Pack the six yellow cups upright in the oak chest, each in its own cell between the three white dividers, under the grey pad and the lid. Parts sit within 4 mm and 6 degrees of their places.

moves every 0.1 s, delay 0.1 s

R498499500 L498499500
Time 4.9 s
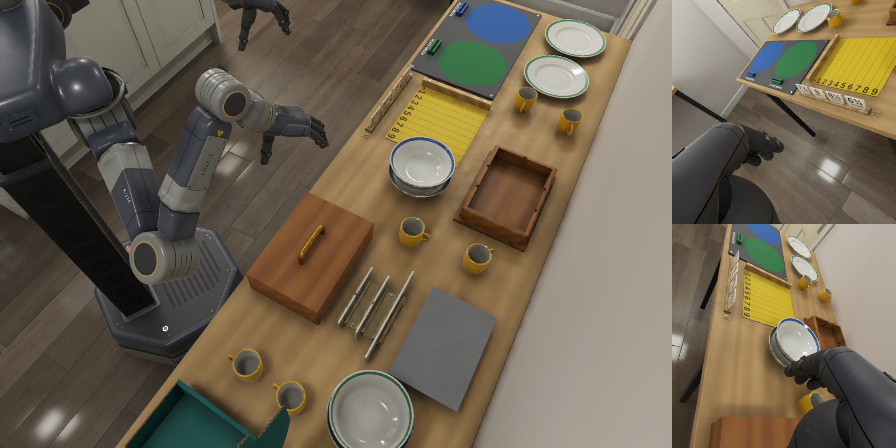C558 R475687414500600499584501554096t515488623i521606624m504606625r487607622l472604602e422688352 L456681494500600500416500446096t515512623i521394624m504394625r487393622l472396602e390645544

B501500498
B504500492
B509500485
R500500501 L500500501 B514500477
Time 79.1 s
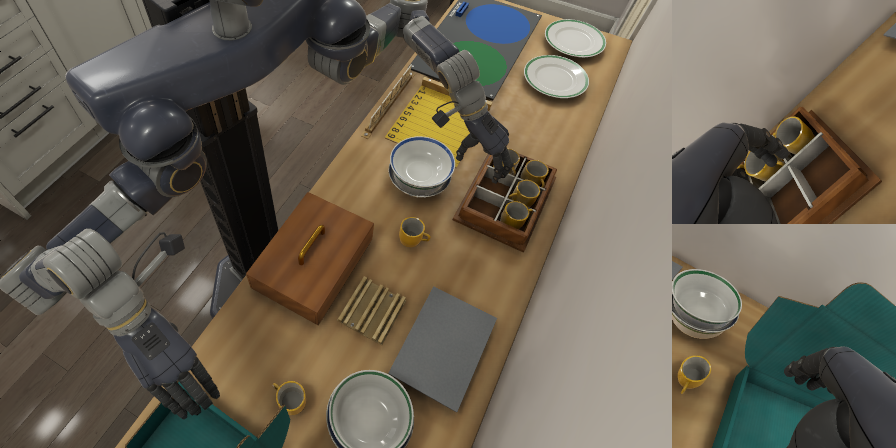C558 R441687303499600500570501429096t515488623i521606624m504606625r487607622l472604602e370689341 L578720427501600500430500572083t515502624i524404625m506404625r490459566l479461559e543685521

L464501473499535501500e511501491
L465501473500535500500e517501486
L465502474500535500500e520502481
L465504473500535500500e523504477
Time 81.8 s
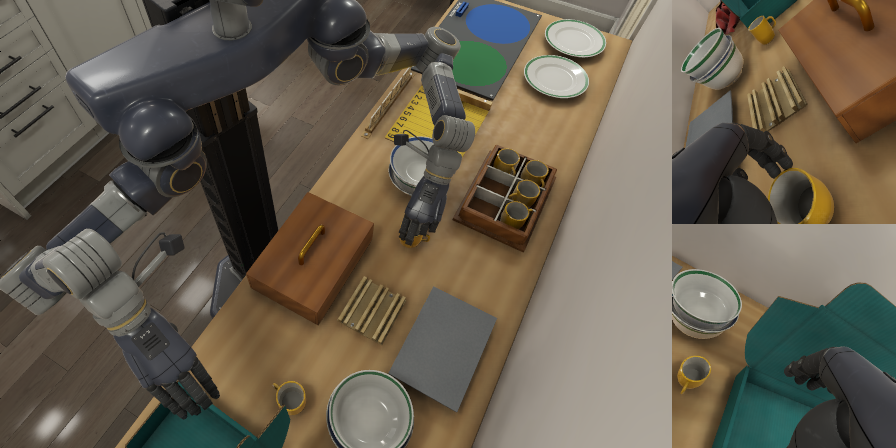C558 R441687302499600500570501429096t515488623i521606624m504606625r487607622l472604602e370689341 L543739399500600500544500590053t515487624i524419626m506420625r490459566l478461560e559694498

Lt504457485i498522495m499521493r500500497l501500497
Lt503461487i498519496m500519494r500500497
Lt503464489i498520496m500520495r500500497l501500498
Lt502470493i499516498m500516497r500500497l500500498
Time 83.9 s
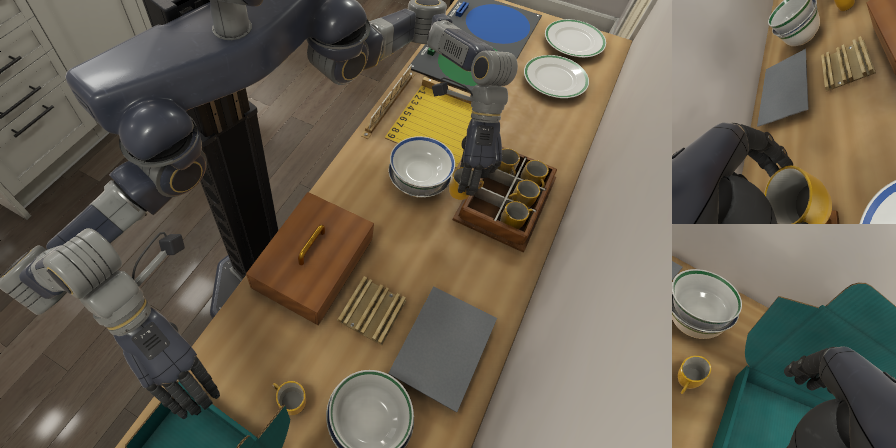C558 R441687303499600500570501429096t515488623i521606624m504606625r487607622l472604602e370689341 L573714418500600499507501600049t516485624i523421625m506421625r490457556l478458551e552683513

L552506533501481500500t500483497i499508499e490501509
L545512529500483499500e491503507
L537517524500486499500e493505505
L523518515500491499500t501485498
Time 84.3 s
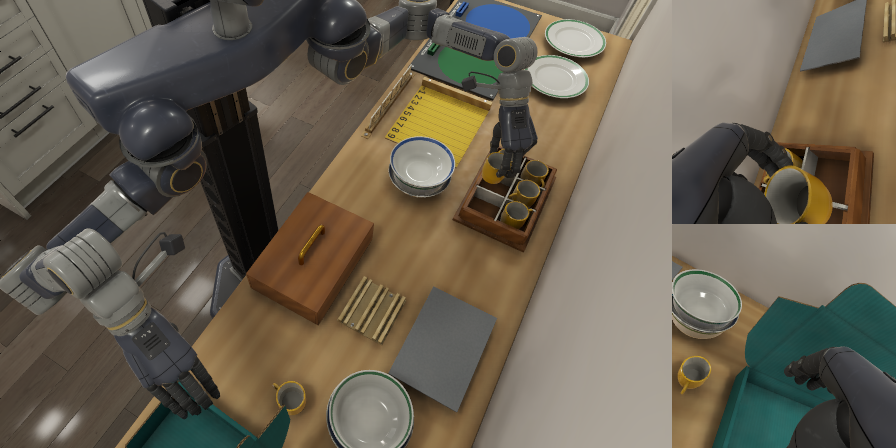C558 R442687303499600500570501429096t515488623i521606624m504606625r487607622l472604602e370689341 L594718432500600500480500598049t515485624i524421625m506421626r490457556l478458551e547684517

L510516507501496499500
L502509503
hold
hold
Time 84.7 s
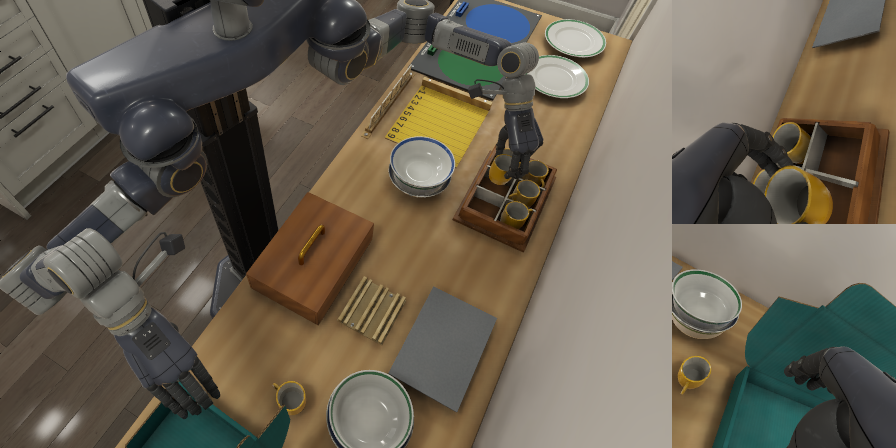C558 R442687303499600500570501429096t515488623i521606624m504606625r487607622l472604602e370689341 L599724435500600501475499597049t515485624i524421625m506421626r490457556l478458551e546686518

L499499500
L499500500
L498504500499499500500t500486498i499507499
L498509499
L498515500
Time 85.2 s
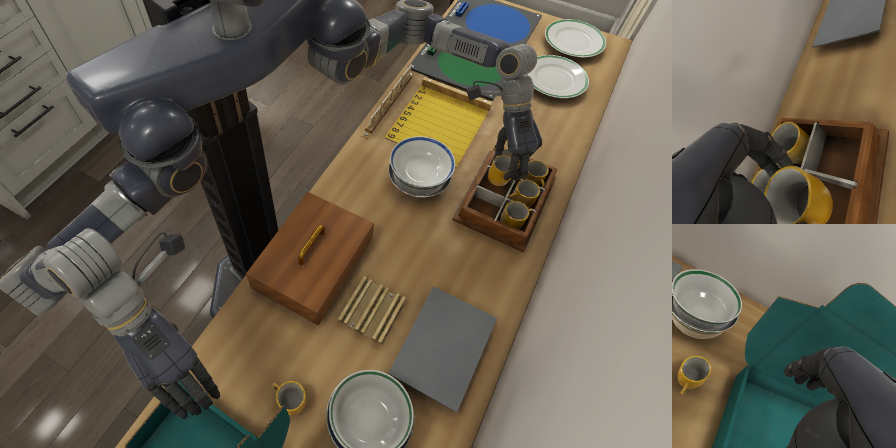C558 R442687303499600500570501429096t515488623i521606624m504606625r487607622l472604602e370689341 L599725434500600500474500597049t515485624i523421625m506421626r490457556l478458551e545687518

L498518500t501485498
L499520500
L500519501
L499515501e496507500
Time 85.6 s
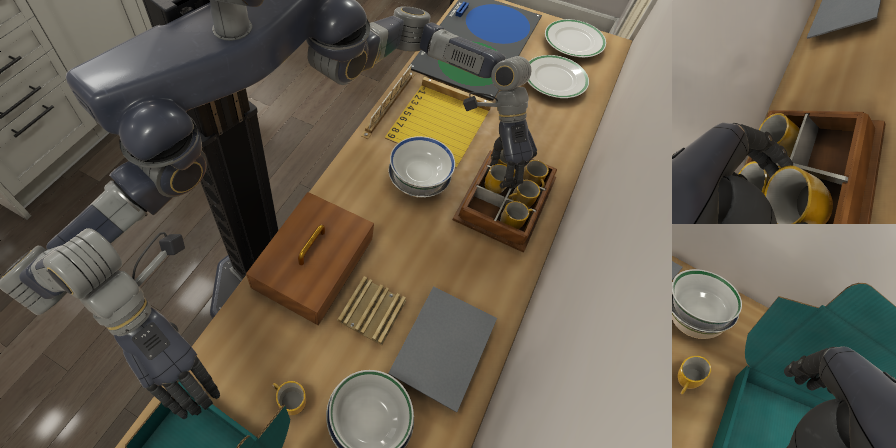C558 R442687303499600500570501429096t515488623i521606624m504606625r487607622l472604602e370689341 L599733434500600500474500597049t515485624i523421625m506421626r490457556l478458551e544692517

L499510501e498503500
L499505500e499501500
Le500501500
hold
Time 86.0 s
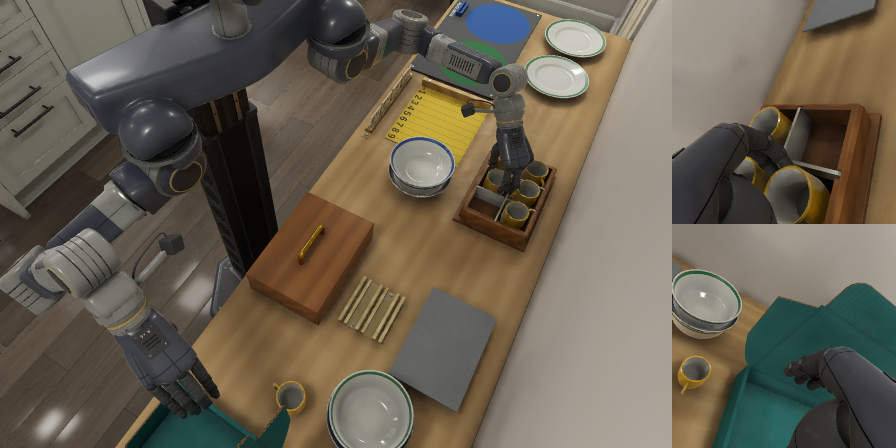C558 R441687303499600500570501429096t515488623i521606624m504606625r487607622l472604602e370689341 L598737434500600500474500597049t516485624i523421625m506421626r490457556l478458551e543694517

L500500501
hold
L500499501
hold
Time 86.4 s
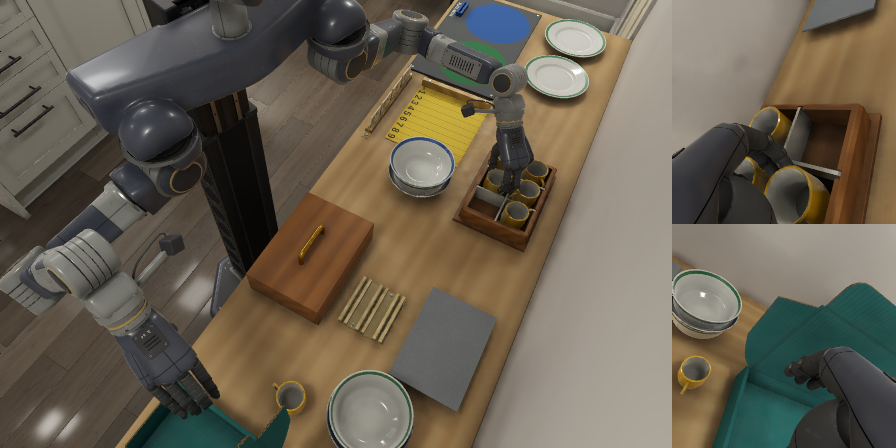C558 R442687303499600500570501429096t515488623i521606624m504606625r487607622l472604602e370689341 L598737434500600500474500597049t516485624i523421625m506421626r490457556l478458551e543694517

L500499502499500499500
L500500503
L500501502t499485498m501508498
L500502501
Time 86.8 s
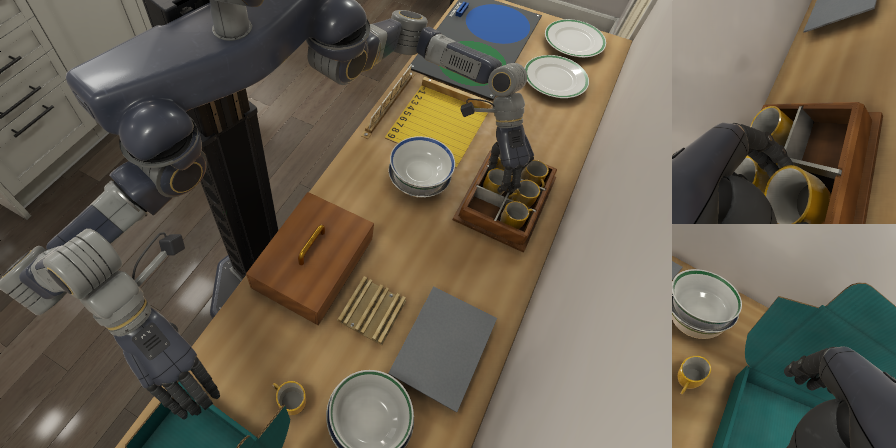C558 R441687303499600500570501429096t515488623i521606624m504606625r487607622l472604602e370689341 L599737435501600499474501597049t516485624i524421625m506421626r490457556l478458551e542694517

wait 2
Lt499488499i499506500m500506499
L500501502t500496500i500502500m500502500
L500500502t500501500i500499500m500499500
L500498501t500502500i500498500m500498500
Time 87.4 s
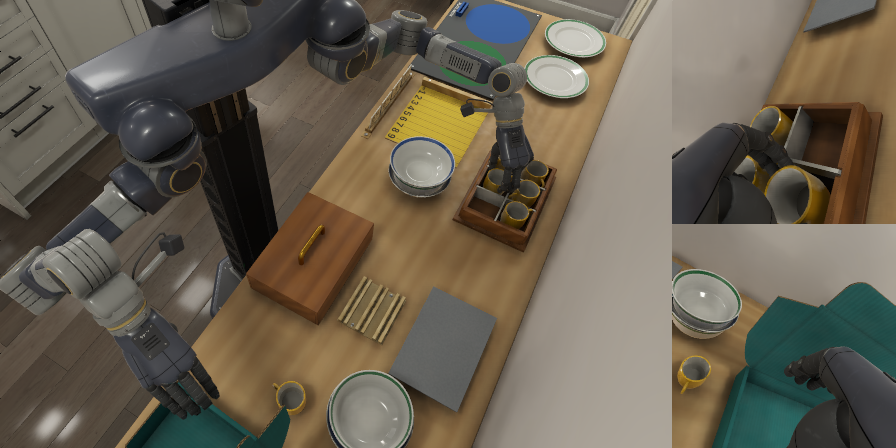C558 R441687302499600500570501429096t515488623i521606624m504606625r487607622l472604602e370689341 L599737435501600499474501597051t516486625i524420625m506420626r490457556l478458551e542694517

L500492501t500503500i500497500m500497500
L498483500500501500500t500504500i500496500m500496500
L489476495500503500500t500511500i500489500m500489500r500501502l500501501e504486503
L477473488500505500500t500513500i500487500m500487500r500502506l501502505
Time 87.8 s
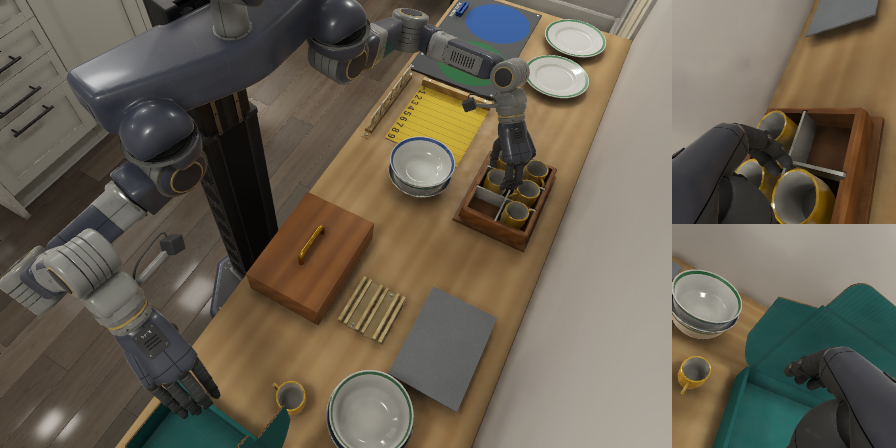C558 R442687303499600500570501429096t515488623i521606624m504606625r487607622l472604602e370689341 L598732434501600499475501597059t516490625i524416625m506416626r490458556l478458551e543693518

L461478480500508499500r500500505l500501504
L448484472500511498500t499505500r500501503e503494500
L443490468501513498500r500500502l500500502e508494496
L441495467500513499500r500500502e511497492
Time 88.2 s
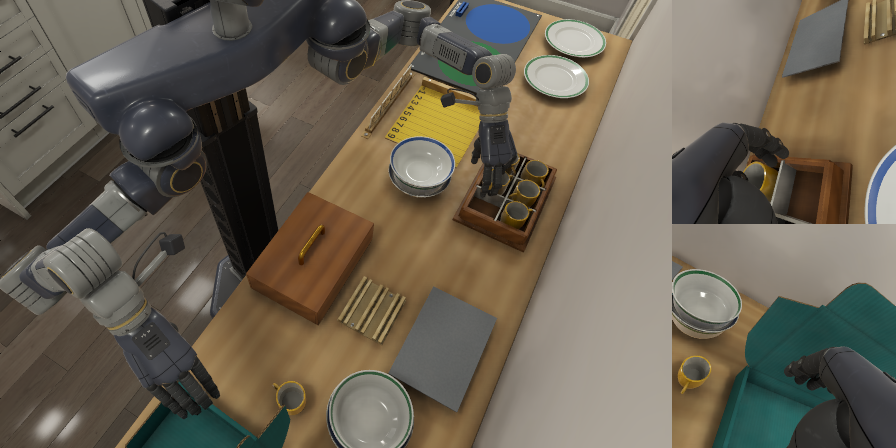C558 R441687303499600500570501429096t515488623i521606624m504606625r487607622l472604602e370689341 L580724424503600500488501599083t515502625i524405625m506405626r490459562l478460556e544688519

L442498465500513499500r500500502e517499485
L443499464500514498500r500500502l500500502e524499477
L443500463500514498500r500500502e529498470
L444500463499514499500e531498461
